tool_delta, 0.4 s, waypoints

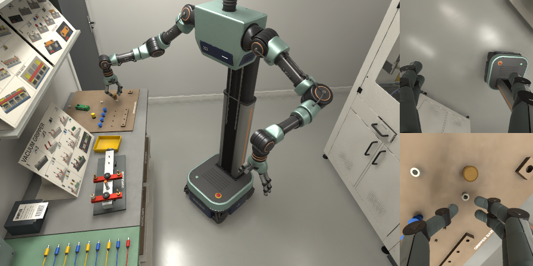R -548 970 1469, 6 100 4, 76 -7 65, 24, tips 0 -21 145, 12 20 146, -12 20 146. L 240 908 713, 0 100 0, -68 0 74, 126, tips 0 75 145, 12 -74 147, -12 -74 147. Base. Camera 1046, 1 66 75, 100 -1 0

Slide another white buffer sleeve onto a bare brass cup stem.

R502497537501500500501t500502500i500499500m500498500 L500500500 B500500500
